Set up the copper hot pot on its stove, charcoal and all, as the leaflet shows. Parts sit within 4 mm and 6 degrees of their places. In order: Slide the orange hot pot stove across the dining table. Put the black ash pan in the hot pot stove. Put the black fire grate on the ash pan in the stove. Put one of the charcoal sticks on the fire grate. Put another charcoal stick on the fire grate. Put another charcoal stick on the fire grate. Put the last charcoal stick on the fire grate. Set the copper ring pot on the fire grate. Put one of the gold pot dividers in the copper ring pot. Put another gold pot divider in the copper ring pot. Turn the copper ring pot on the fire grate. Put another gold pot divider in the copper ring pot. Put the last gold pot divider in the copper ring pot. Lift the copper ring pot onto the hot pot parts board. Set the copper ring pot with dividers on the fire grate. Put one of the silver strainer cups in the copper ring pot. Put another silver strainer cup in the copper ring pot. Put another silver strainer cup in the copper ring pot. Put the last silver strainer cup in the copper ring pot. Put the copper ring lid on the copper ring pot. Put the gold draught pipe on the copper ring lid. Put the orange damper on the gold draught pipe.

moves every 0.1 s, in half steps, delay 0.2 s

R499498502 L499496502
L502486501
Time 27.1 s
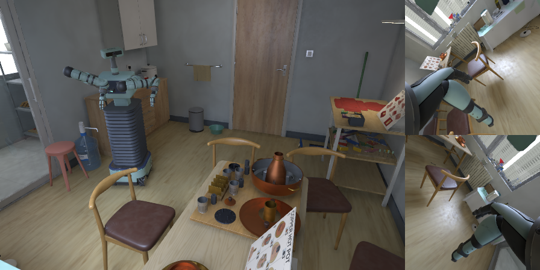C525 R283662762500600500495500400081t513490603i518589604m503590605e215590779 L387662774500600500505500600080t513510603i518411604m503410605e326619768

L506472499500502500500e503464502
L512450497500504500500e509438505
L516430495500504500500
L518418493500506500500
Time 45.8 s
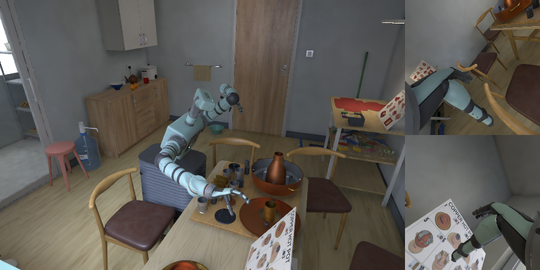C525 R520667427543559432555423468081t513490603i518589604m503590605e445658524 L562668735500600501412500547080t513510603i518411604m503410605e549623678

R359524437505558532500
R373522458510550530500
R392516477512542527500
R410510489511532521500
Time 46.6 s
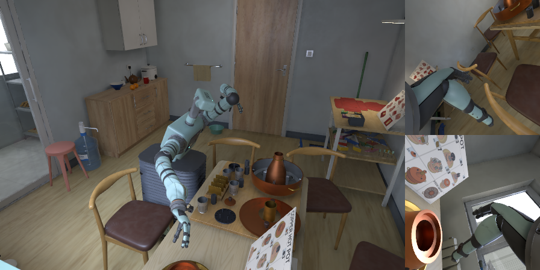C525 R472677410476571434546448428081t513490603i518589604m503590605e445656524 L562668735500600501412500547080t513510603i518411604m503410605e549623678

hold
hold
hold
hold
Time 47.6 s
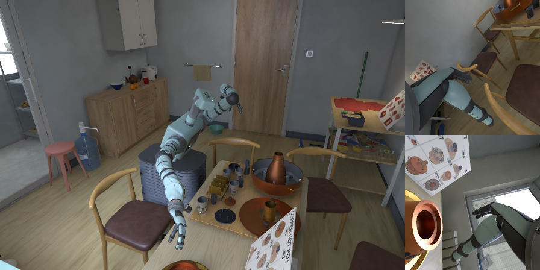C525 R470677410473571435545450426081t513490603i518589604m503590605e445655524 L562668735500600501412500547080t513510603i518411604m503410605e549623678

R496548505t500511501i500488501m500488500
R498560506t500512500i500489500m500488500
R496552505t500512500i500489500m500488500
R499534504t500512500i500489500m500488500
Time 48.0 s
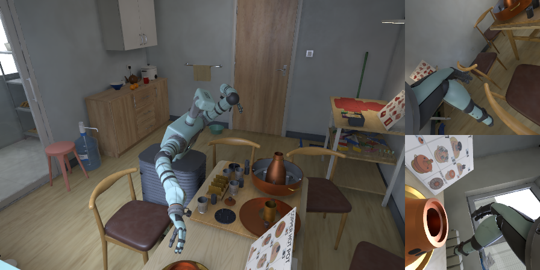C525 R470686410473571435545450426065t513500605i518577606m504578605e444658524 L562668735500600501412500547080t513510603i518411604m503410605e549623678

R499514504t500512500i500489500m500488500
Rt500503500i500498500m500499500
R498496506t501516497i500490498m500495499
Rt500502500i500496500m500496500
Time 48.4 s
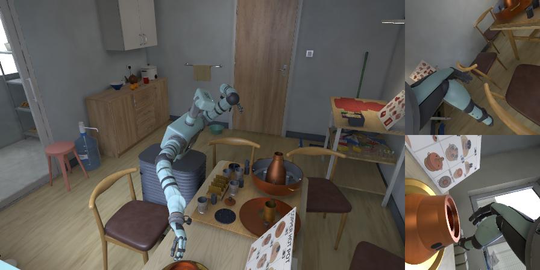C525 R470693410473571435545450426037t513514605i518564606m504563605e445659523 L562668735500600501412500547080t513510603i518411604m503410605e549623678

Rt500503500
R499498504t500510498i500492499m500496499
R499508504t500503500i500497500m500499500
R499522502t500498500i500501500
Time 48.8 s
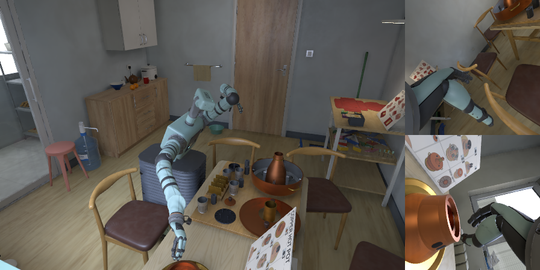C525 R470693410473571435545450426027t513520604i518559605m504560605e445659523 L562668735500600501412500547080t513510603i518411604m503410605e549623678

R499532502
R499536504t500496501i500503500
R498532506
R498524506
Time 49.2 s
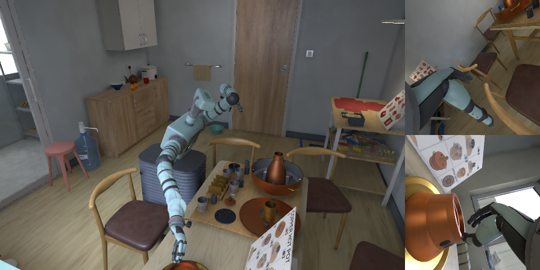C525 R470699409473571435546450426025t513521604i518558605m504559605e446662523 L562668735500600501412500547080t513510603i518411604m503410605e549623678

R499510504
R499500504
hold
hold
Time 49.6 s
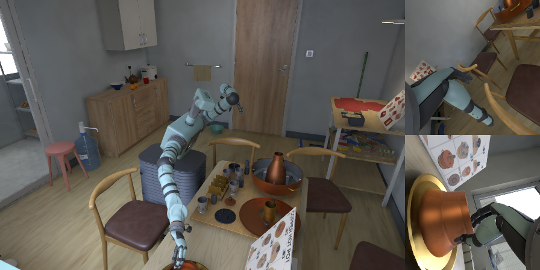C525 R470704410473571435546450426027t513520605i518559605m504559605e447664522 L562668735500600501412500547080t513510603i518411604m503410605e549623678

Rt500504500i500498500m500497500
Rt500506500i500496500m500495500
Rt500506500i500496500m500495500
Rt500505500i500495500m500495500
Rt500505500i500495500m500495500
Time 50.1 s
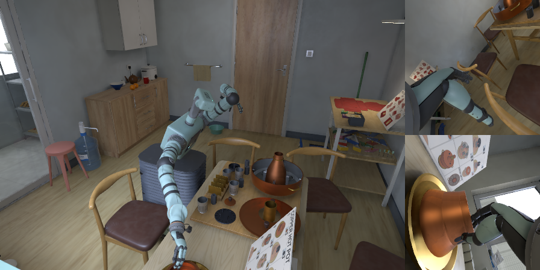C525 R470704410473571435546450426017t513525605i518555605m504555605e447664522 L562668735500600501412500547080t513510603i518411604m503410605e549623678

Rt500505500i500495500m500495500
Rt499500500i500495500m500500499
Ri500495500
Ri500495500m500500499
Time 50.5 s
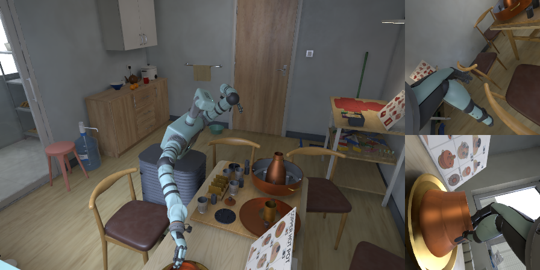C525 R470704410473571435546450426012t513527605i518550605m504553606e447664522 L562668735500600501412500547080t513510603i518411604m503410605e549623678

Rt500503499i500499500
Rt502518494i499491496m500494498
Rt504531486i499482491m500489496
Rt506537479i498475486m500486494
Rt506533482i500478488m501488495
R498494503500502500500t507533481i501477487m501487494
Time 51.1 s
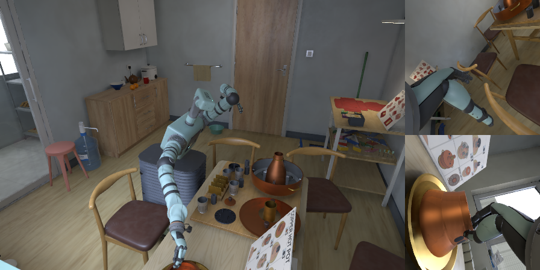C525 R470705410473571435546450426007t511530604i515547605m503552605e447664522 L562668735500600501412500547080t513510603i518411604m503410605e549623678

Rt506532482i499478488
Rt505526487i499482491m500490495
Rt505525488
Rt505527487
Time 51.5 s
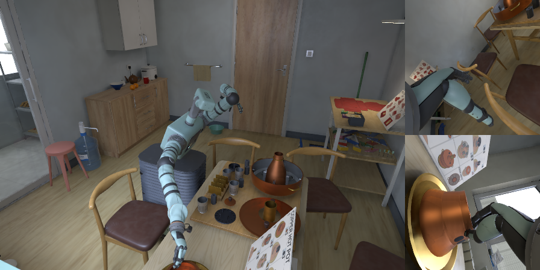C525 R469704410472571436545450426006t511531604i517547605m504552605e447664522 L562668735500600501412500547080t513510603i518411604m503410605e549623678

R502498507500502500500t505532483i497479489m500487494
R506498515500510500500t506535480i497477487m500486493
R509498525500518500500t506534480
R513496535500524500500t508531481i498474485m500483491
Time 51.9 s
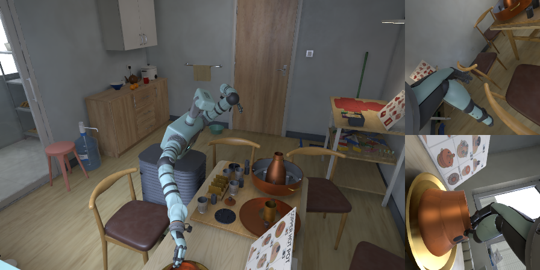C525 R469704410471571436543450425005t511532604i519547605m504553606e447663523 L562668735500600501412500547080t513510603i518411604m503410605e549623678

R517494543500528500500t509528482m501481490
R520494546500530500500
R522494547500530500500
R522494550500530500500t510527484i498472484e532494502
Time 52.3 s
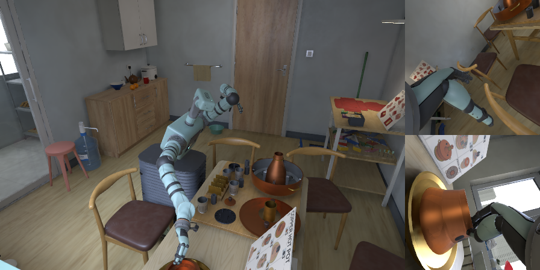C525 R471704416459571443528450418003t509536602i517549606m506555606e448661523 L562667734500600501412500547080t513510603i518411604m503410605e549623678

R522494550500530500500t508528482i498474486m495485493
R522494550500530500500
R522494550502530501500
R519494550502530501500
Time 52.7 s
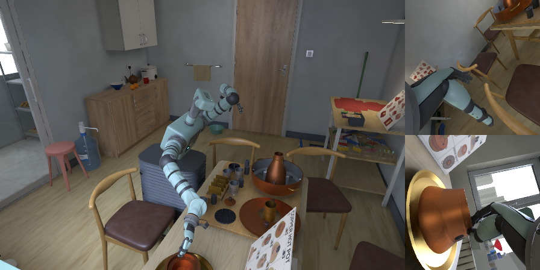C525 R474704425447571453509449414002t509537602i518549606m507555606e453660523 L562668735500600501412500547080t513510603i518411604m503410605e549623678

R516494551500532500500
R518494555500532500500
R520494556501532498500
R520494559501532498500
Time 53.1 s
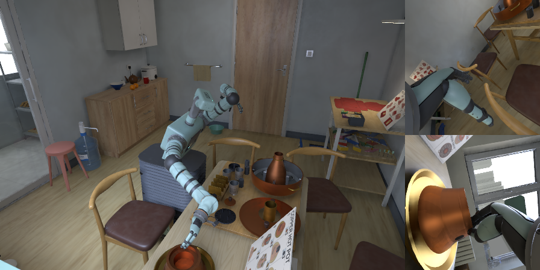C525 R478704436437571468486449415002t507537601i518549606m506555606e459661523 L562667734500600501412500547080t513510603i518411604m503410605e549623678

R522494563502532501500
R523496566502530501500
R521496567502528501500
R521494567502524501500e537498508
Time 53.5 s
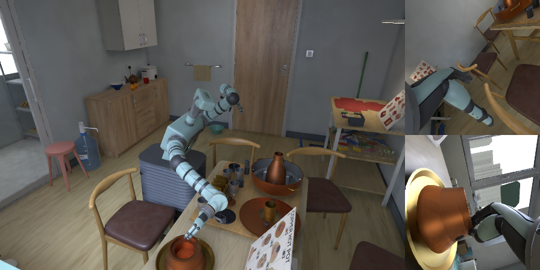C525 R481704448432571483467450420002t507538601i518549606m506556606e466662524 L562667734500600501412500547080t513510603i518411604m503410605e549623678

R520494559502518501500e531494509
R516494548500512500500
R510494533
hold
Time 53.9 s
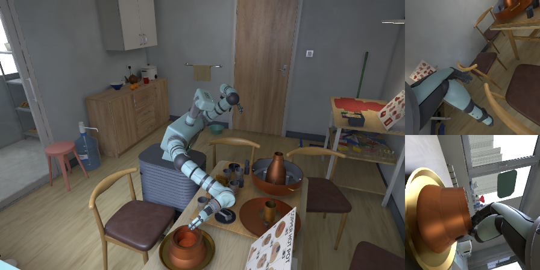C525 R485704459430571492457449425002t507538601i518549606m506556606e469660525 L562668734500600501412500547080t513510603i518411604m503410605e549623678

hold
hold
R499494504500500500500
hold
hold
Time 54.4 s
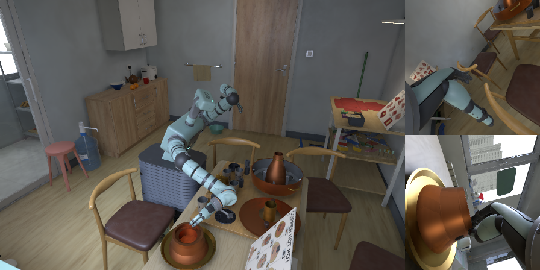C525 R485704460430571493457450425002t507537601i518548605m506555606e469659525 L562667735500600501412500547080t513510603i518411604m503410605e549623678

hold
R499496504
hold
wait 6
Rt510523488i499480490m499486494
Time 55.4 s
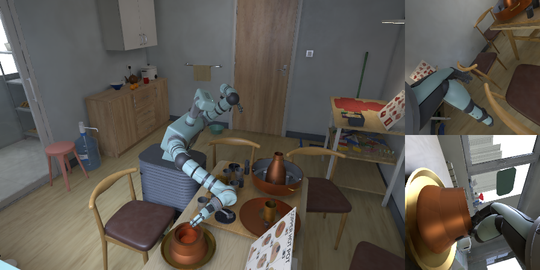C525 R486705460430571492457449425003t506537601i517549605m506555606e470660525 L562668735500600501412500547080t513510603i518411604m503410605e549623678

Rt504509496i499492497m499495498
Rt500499500i501500500m500501500
Ri501501500
Rt501499500i501501500m500502500
Rt501498500i500502500m500502500
Rt501493500i500505499m500504499
Rt504485502i500510499m499507499
Rt505487503i500507500m498505499
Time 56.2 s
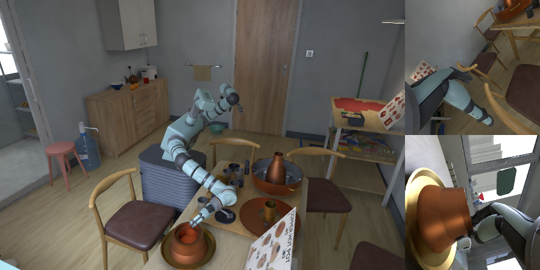C525 R485704460430571493457450425010t507533602i518552606m506559606e470660525 L562668735500600501412500547080t513510603i518411604m503410605e549623678

Rm498500499
Rt503496501m499497500
Rm500496500
R498492503m500497500
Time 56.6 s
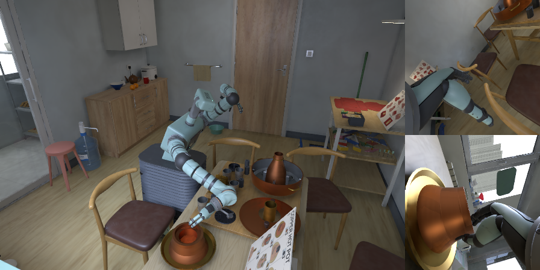C525 R485704460430571493457450425028t511521604i518560606m504563605e470660525 L562668735500600501412500547080t513510603i518411604m503410605e549623678

R499476504
R501454508501502498500
R499430507501500498500
R496416505500496500500
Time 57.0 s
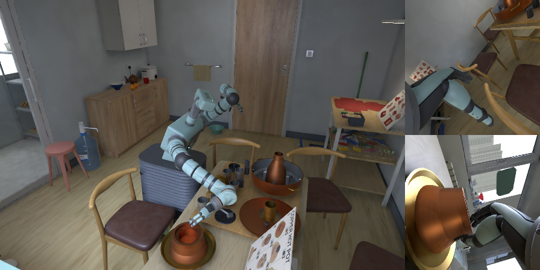C525 R486700461430571493456450425027t512520604i518559606m504559605e469658525 L562668735500600501412500547080t513510603i518411604m503410605e549623678

R490432503502484494500
R483460502503468487500
R476484499503456482500
R472496496506450479500
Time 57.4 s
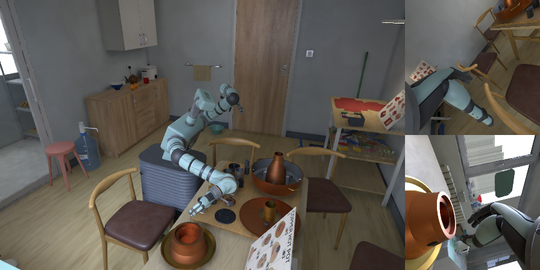C525 R484687461435575486464454419027t512520604i518559606m504559605e457652525 L563668735500600501412500547080t513510603i518411604m503410605e549623678

R472498496510448477500
R474498498513446480500
R474500495515446481500
R473500492515446481500
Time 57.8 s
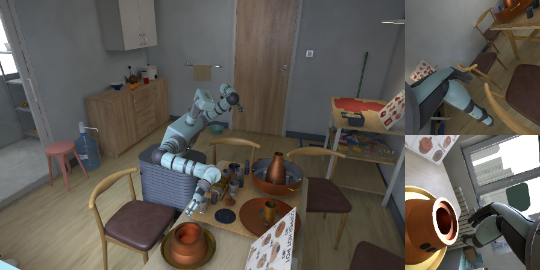C525 R480687459457585470492463407027t512520604i518559606m504559605e432654527 L562668735500600501412500547080t513510603i518411604m503410605e549623678

R473500492518446483500e422530528
R472500494519446485500e438534525
R473502492521446486500e453530522
R473502492521446489500e471522515
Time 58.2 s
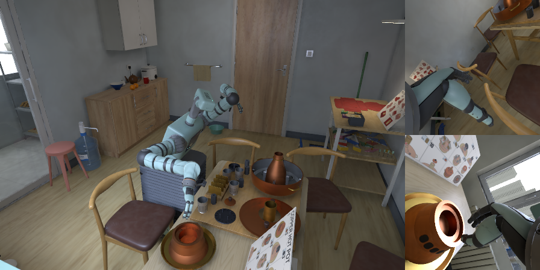C525 R475688457481593469526475407027t512520604i518559606m504559605e414661533 L562668735500600501412500547080t513510603i518411604m503410605e549623678

R475500490522446492500e488518506
R476500489523446493500e502516497
R476500489524446496500e521508486
R476500492523446500500
